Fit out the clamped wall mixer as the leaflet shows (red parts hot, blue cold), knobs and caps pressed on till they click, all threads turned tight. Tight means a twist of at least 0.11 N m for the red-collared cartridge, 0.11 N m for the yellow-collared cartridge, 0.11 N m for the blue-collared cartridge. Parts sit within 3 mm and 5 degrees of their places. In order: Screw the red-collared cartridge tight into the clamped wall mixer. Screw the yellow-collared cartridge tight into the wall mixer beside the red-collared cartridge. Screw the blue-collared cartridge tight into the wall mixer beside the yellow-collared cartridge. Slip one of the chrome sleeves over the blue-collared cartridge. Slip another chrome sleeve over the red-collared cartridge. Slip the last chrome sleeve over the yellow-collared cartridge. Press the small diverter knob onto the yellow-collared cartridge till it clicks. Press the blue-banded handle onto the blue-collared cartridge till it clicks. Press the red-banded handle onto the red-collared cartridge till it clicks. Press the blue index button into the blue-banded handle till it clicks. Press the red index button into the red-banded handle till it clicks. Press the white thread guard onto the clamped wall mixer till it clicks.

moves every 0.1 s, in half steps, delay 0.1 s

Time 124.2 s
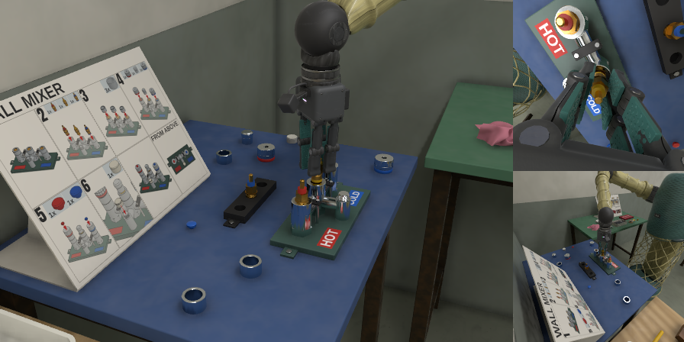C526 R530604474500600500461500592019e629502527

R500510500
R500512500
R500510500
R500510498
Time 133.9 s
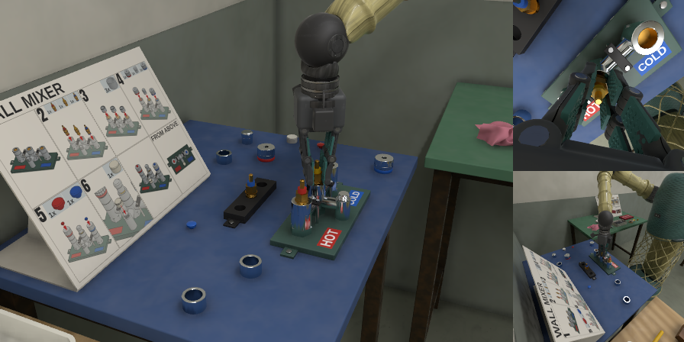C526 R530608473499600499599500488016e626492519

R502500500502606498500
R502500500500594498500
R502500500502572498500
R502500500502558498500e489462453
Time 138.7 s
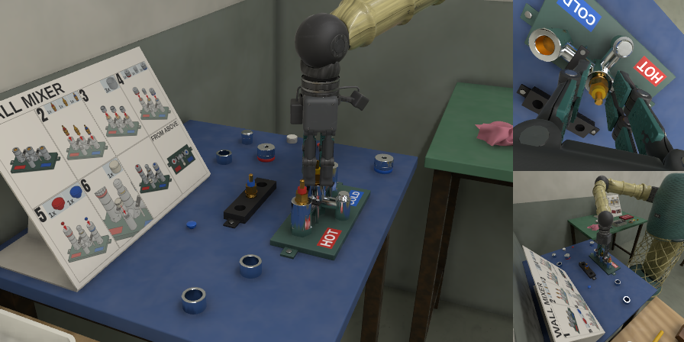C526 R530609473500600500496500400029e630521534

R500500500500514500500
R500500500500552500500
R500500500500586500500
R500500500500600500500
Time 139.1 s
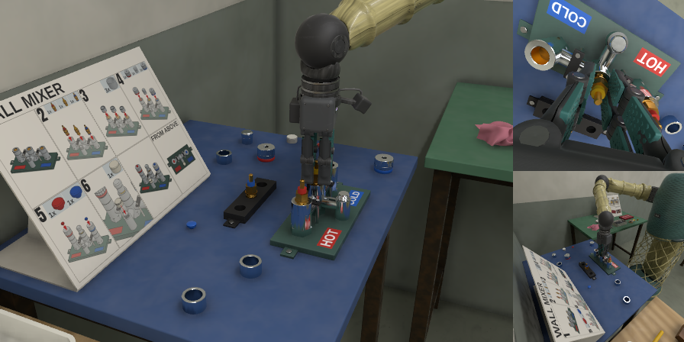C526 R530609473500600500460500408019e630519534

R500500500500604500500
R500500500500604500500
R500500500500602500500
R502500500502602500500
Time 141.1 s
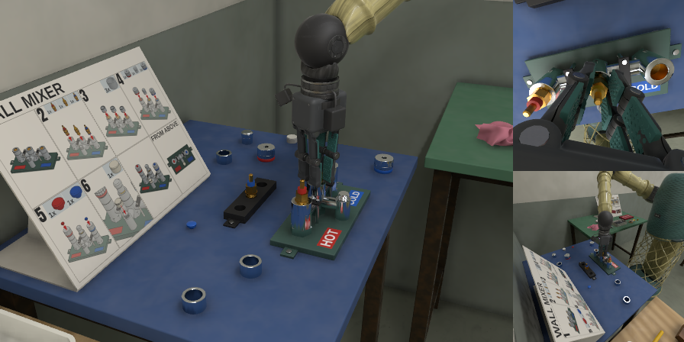C526 R530609474499600499584501554019e626494520

R502500498502534498500
R502500498500532498500
R502500498500540498500
R502500498502566498500
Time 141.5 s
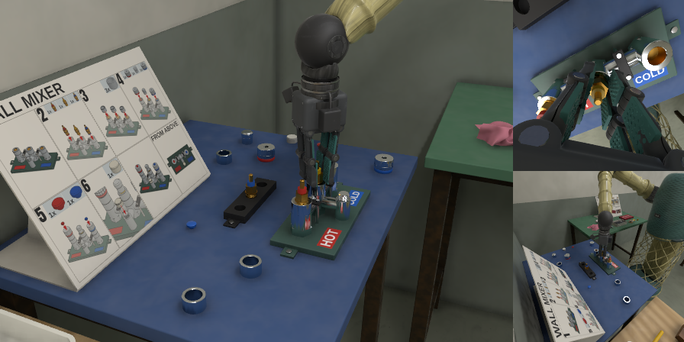C526 R530609474499600500596501529019e625491518

R502500498500590498500
R500500498500600498500
R500500498502602498500
R500500498500602498500
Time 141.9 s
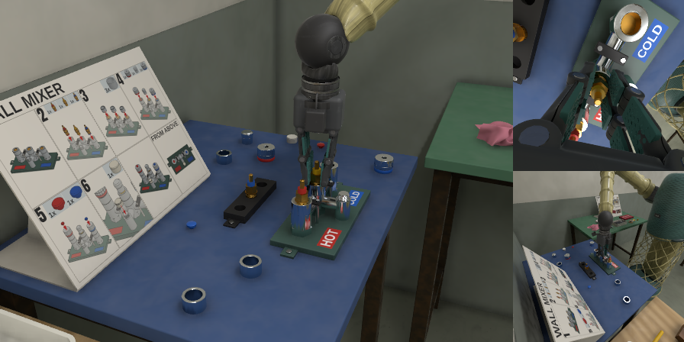C526 R530609474500600500590500457019e623483510

R500498500500594498500
R500498500500554498500
R500498500500518500500
hold
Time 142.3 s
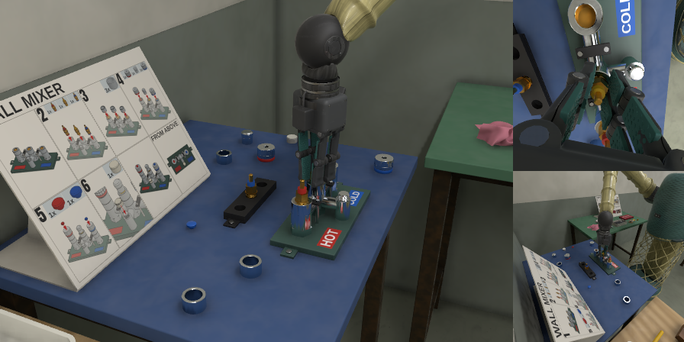C526 R530609473500600500563500422019e622479505

hold
R500498500500498500512
R500498500500490500500
R500498500500452500500
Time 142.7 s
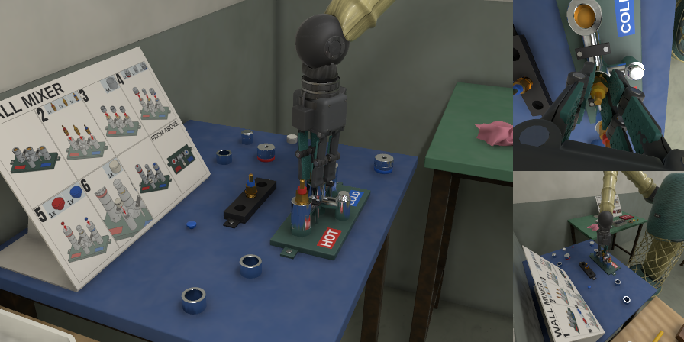C526 R530609474500600500565500424031e622479505

R500502500500412498500
R500502500500396500500
R500502498500394500500
R500498498500394500500
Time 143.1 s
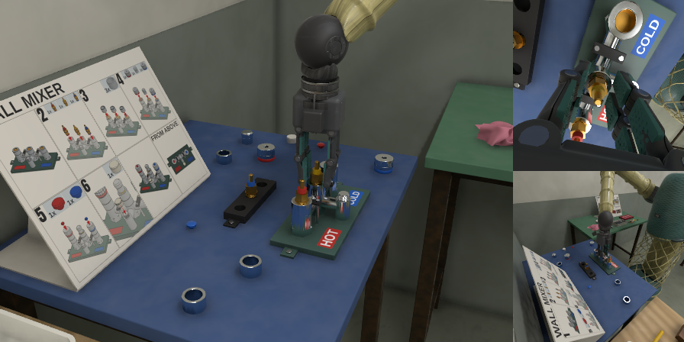C526 R530609474500600500599500488031e624487514

R500500498500394500500
R500502500498392500500
R500502500498394500500
R500500500500396500500
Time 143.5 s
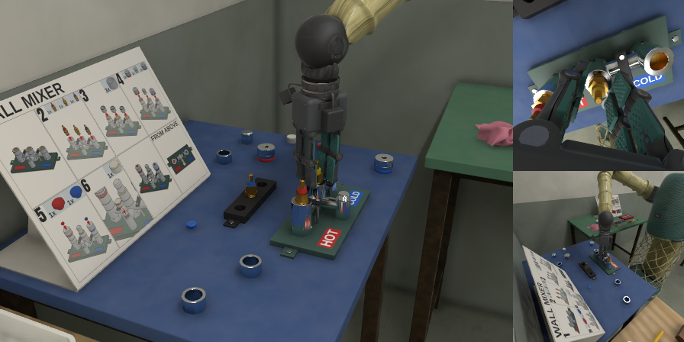C526 R530609473500600500577500564031e626496522

R500498500500396500500
R500500500500398500500
R500500500500400500500
R500502498500398500500
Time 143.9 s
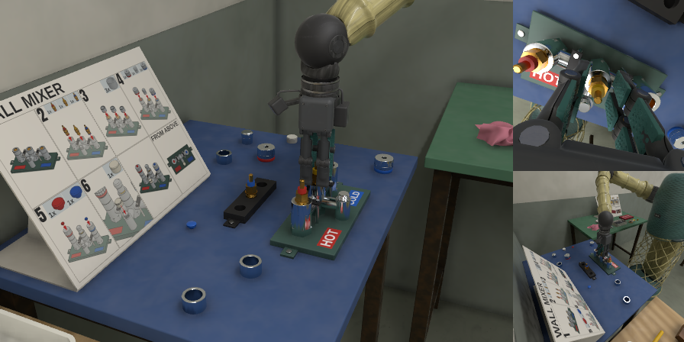C526 R530609474500600500508500600031e627503527

R500500500500398500500
R500500498500398498500
R500500500500398498500
R500500498498398500500
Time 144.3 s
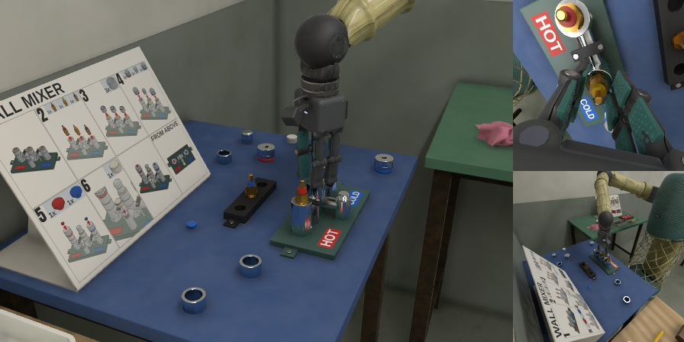C526 R530609474500600500435500576031e628509529

R500500500498400500500
R500500500500400500500
R500500498500398500500
R500500498500398500500
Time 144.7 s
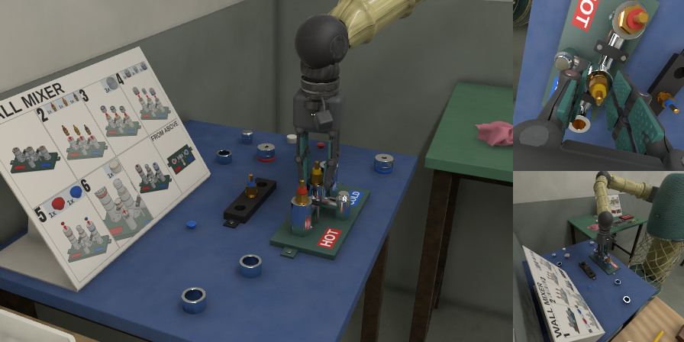C526 R530609473500600500400500509031e629514532

R500500500500398500500
R500500500500398500500
R500500500500398500500
R500500500500398500500
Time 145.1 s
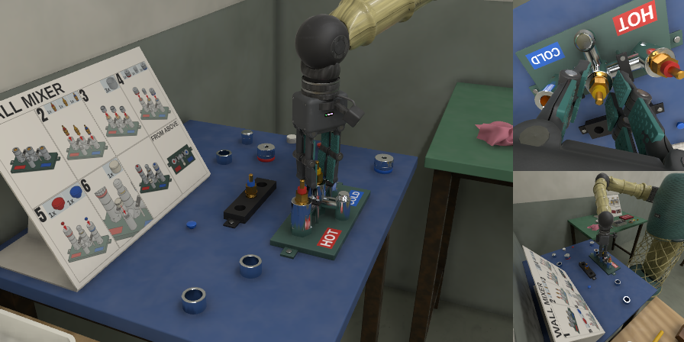C526 R530609474500600500423500436031e630518534

R500500500500400498500
R500500498500400498500
R498500498500398500500
R500500500500404500500
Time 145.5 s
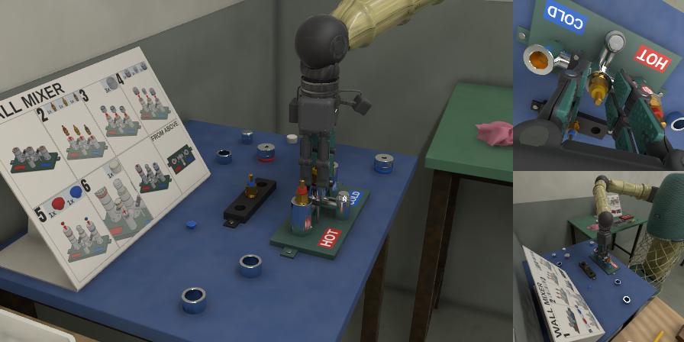C526 R530609473500600500490500400031e630521534

R502500500500442500500
R500500498500482500500
hold
R500500498500500500500
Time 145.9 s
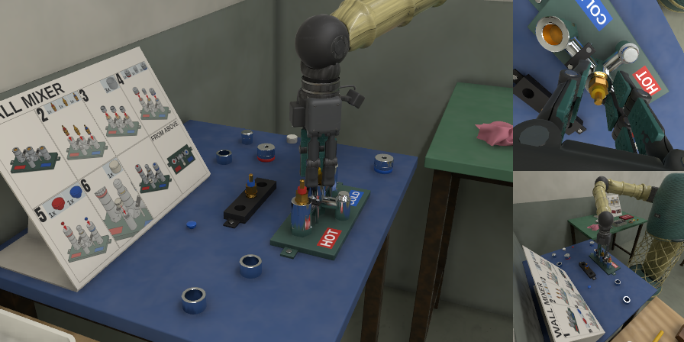C526 R530609473500600500516500401031e630522535

R500500500500500500469
R500500500500502500500
R500500500500512500500
R500502500500546500500
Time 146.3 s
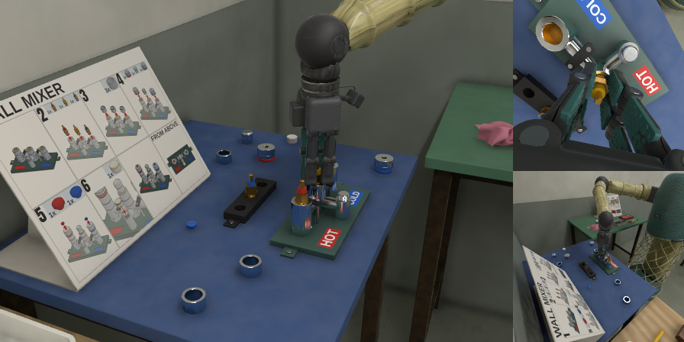C526 R530609473500600500513500401016e630522535

R502502500500582500500
R502502500500598500500
R502502500500600500500
R502502500500600500500
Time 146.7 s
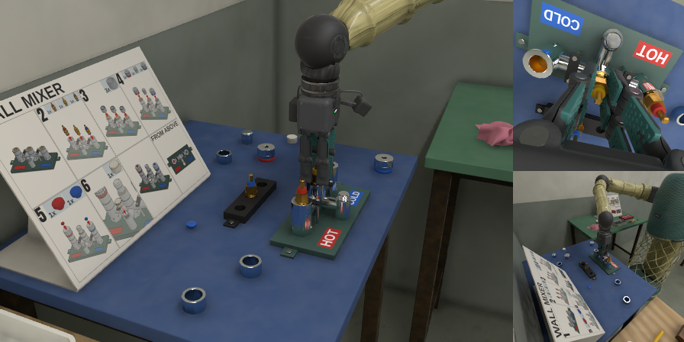C526 R530609473500600500447500415016e630519534

R502502500500602500500
R502502500500602500500
R502502500500602500500
R502502500502602500500
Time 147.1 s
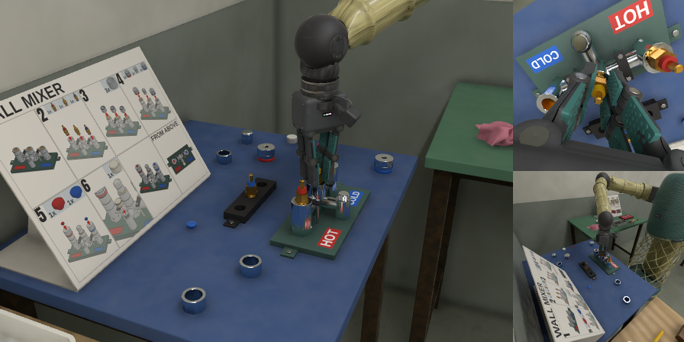C526 R530609473500600500403500477016e629515532

R502502500502600500500
R502502500500600500500
R502500500502602500500
R502500500502602500500
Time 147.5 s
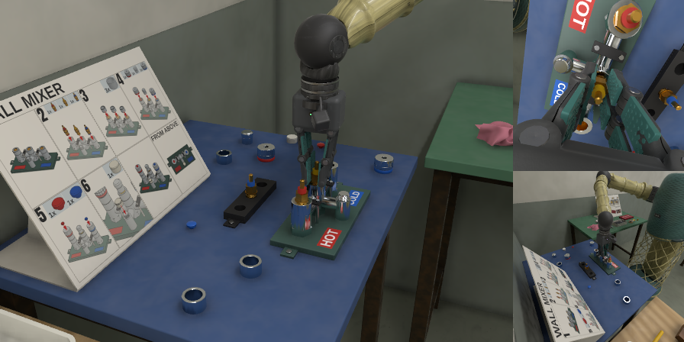C526 R530609473500600500414500552016e628510530

R502500500500600500500
R502500500502600500500
R502500500502602500500
R502500500502602500500
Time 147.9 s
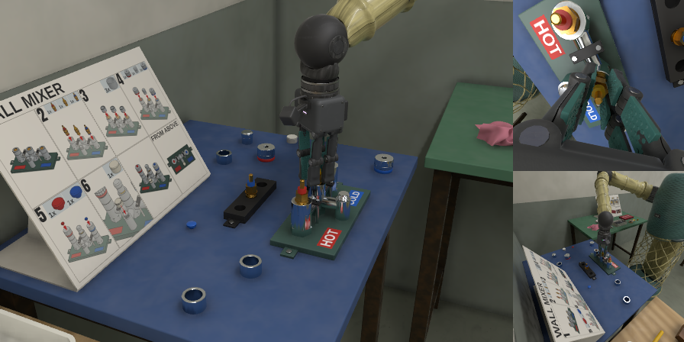C526 R530609473500600500475500597016e628505527

R502500500502600500500
R502500500502602500500
R502500500502604500500
R502500500502604500500
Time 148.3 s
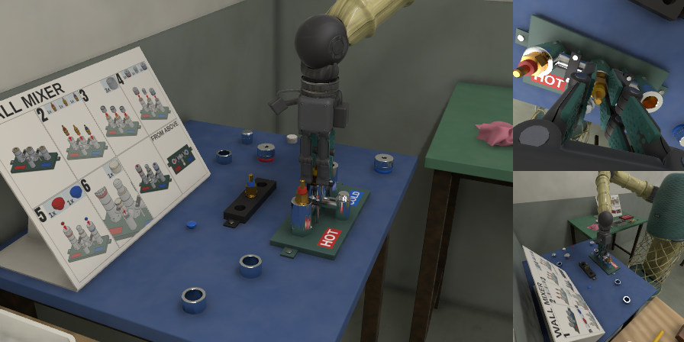C526 R530609473500600499550501586016e627498524

R502500500502596498500
R502500500502584498500
R502500500502566500500
R502500500502548498500
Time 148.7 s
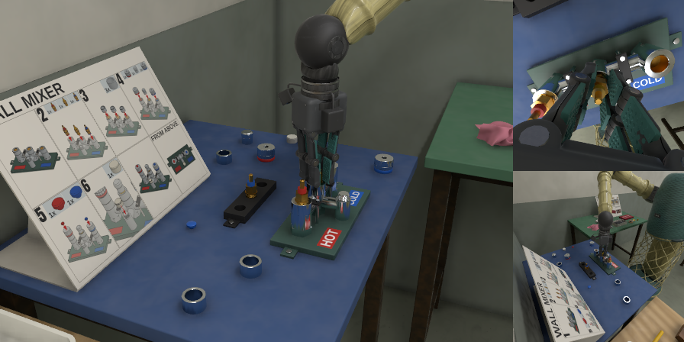C526 R530609473500600500592501540016e626493519

R502500500500528498500
hold
hold
R500500500500500500500
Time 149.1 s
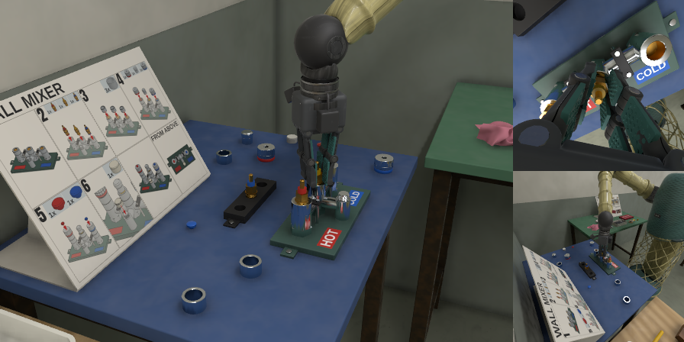C526 R530609473500600500596500529016e625492518

hold
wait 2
R500500500500500500515
hold
hold
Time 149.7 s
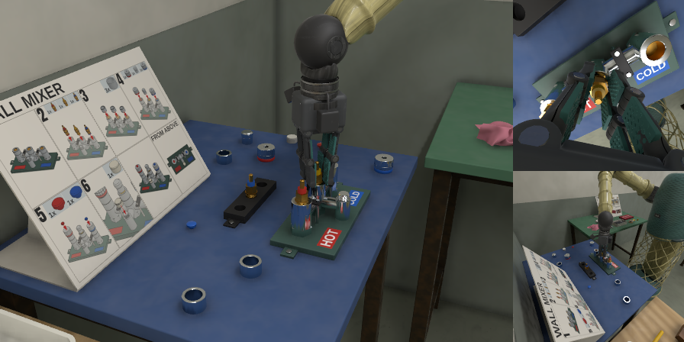C526 R530609473500600500596500529032e625492518

hold
hold
hold
R502466500
R500432500500494500500
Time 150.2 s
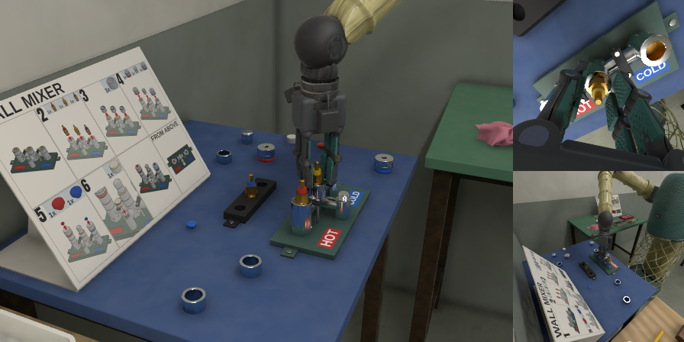C526 R530607474500600500596500529031e626490518

R493420503502482500500
R485434505500470500500
R465458513500464500500
R448486524500462498500
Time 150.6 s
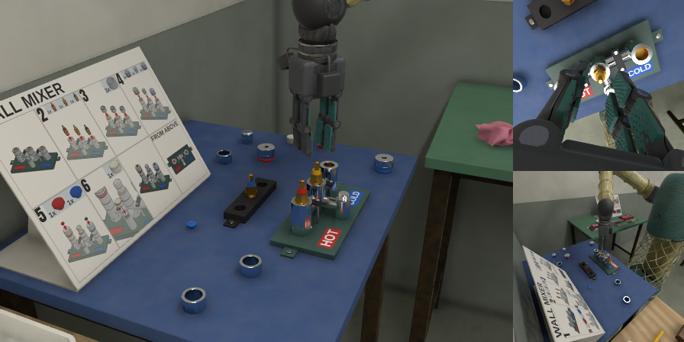C526 R526592475499600500588500548031e628487519

R440510525500462498500
R440530523500464500500
R442540523500464502500
R446546524500464500500
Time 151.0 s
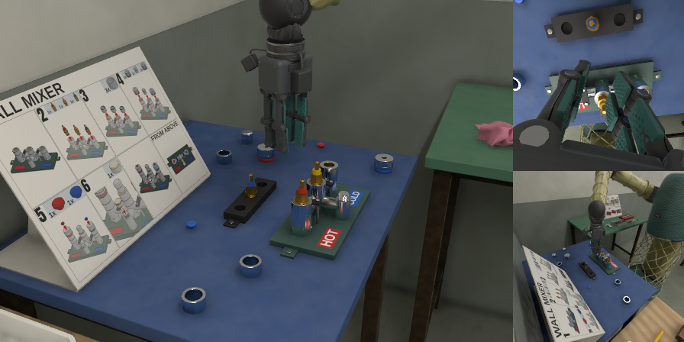C526 R513597481500600500571500571031e621499517

R449548522500462500500
R451548521502464502500
R458544516502468502500
R467538514500474502500
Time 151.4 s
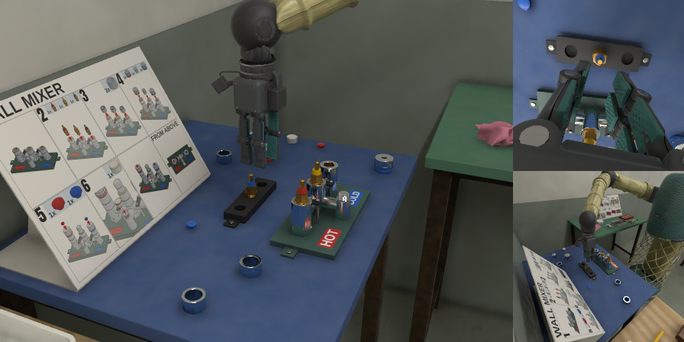C526 R503607486501600500549500587031e614512514

R482522507500486502500
R496508501
hold
hold
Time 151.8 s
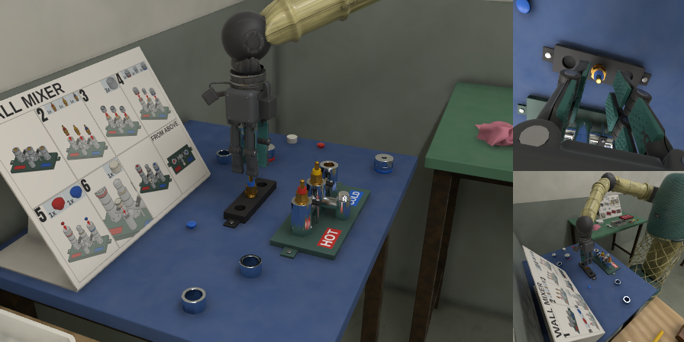C526 R500610487500600500544500590031e612515513

R500528500502498500500
R500554500
R500556500500500500500
R500540502
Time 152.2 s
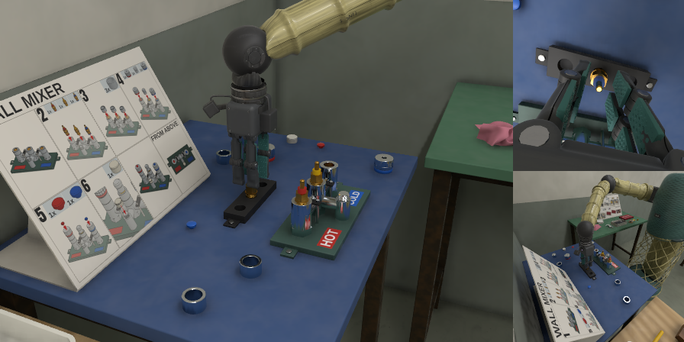C526 R500618487500600500543500590031e611520512

R500522500
R500506498
hold
R500500500500500500497
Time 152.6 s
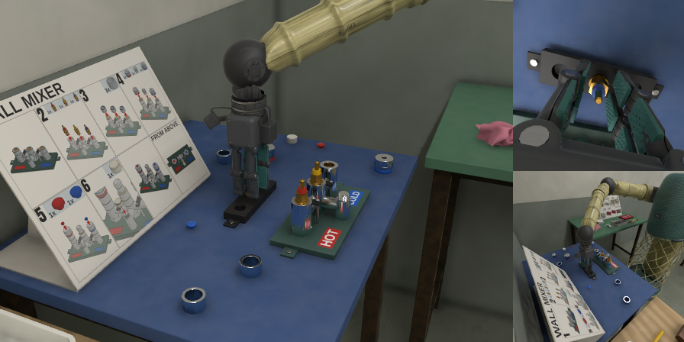C526 R500622487500600500543500590031e611522512

hold
hold
R500500498500500500472
hold
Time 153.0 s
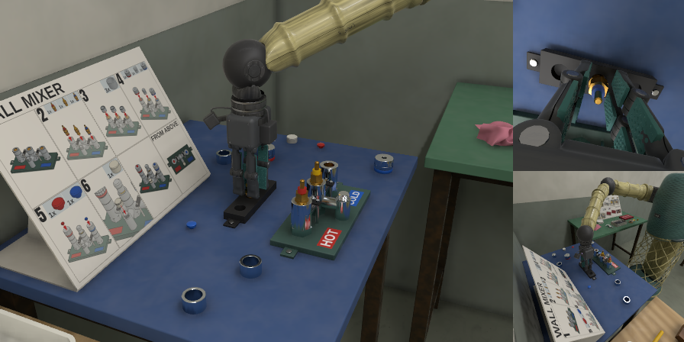C526 R500622487500600500543500590020e611522512

hold
hold
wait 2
R502464500500494500500
R504428501500488500500
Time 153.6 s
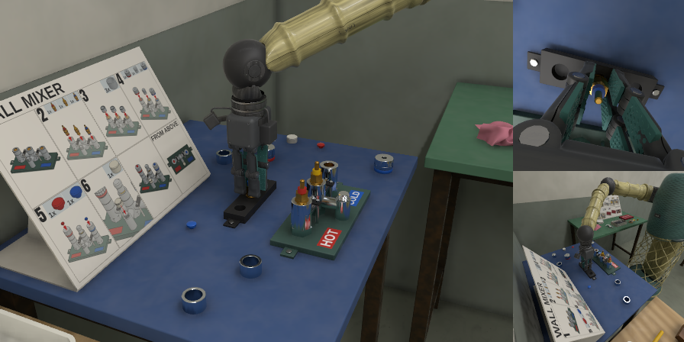C526 R500619487500600500542500591019e611521513

R514408501500478500500
R527410499500468500500
R540414504500464500500
R556424507500464498500
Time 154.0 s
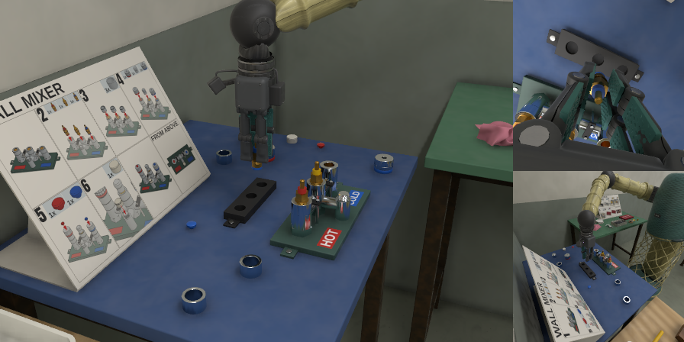C526 R506599487499600501521500598019e618508518

R570436508498462498500
R580446508498462498500
R588464509498462498500
R590484510498462498500
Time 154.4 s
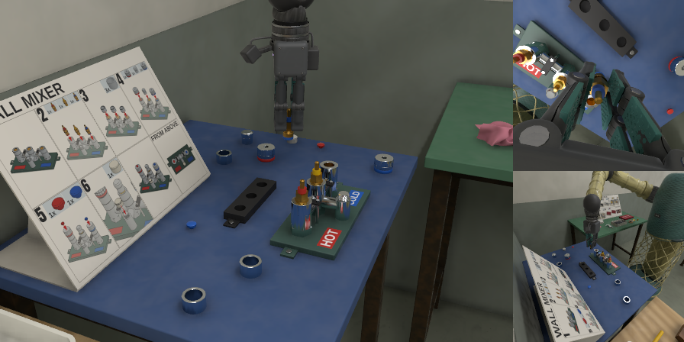C526 R523588489499600501492499600019e633498530

R582520510498464498500
R568550507500464498500
R542566504500468498500
R518562502500476498500
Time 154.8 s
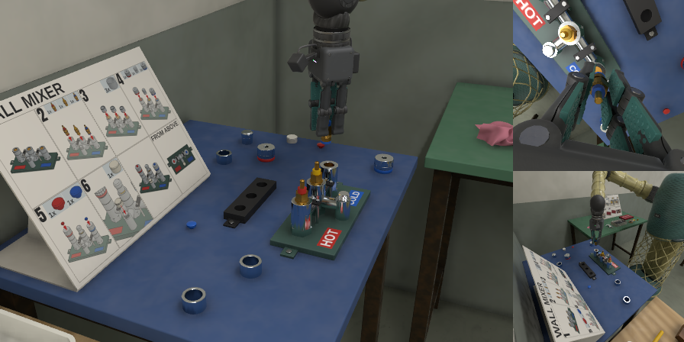C526 R537596491499600500466499594019e642501538

R506540499500488498500
R502512498500496500500
hold
hold
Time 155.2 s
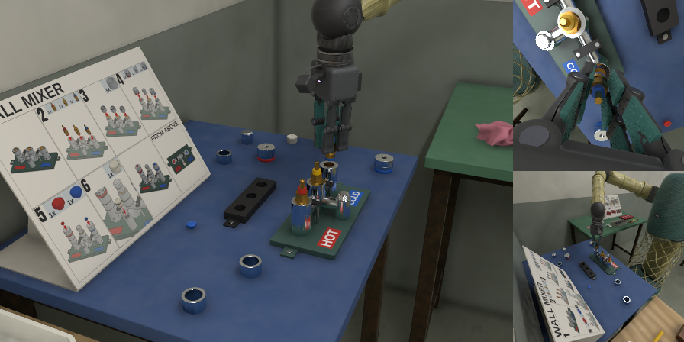C526 R538601491500600500461500592019e641503539

hold
R498504500
R498506500
R498508500
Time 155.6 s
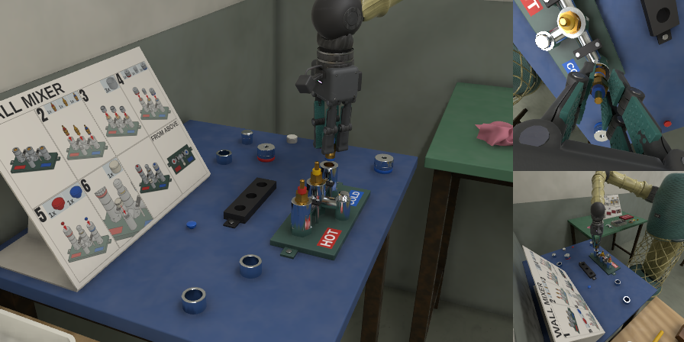C526 R538602491500600500461500592019e641504539

R500510500
R500510498
R500510498
R500510500
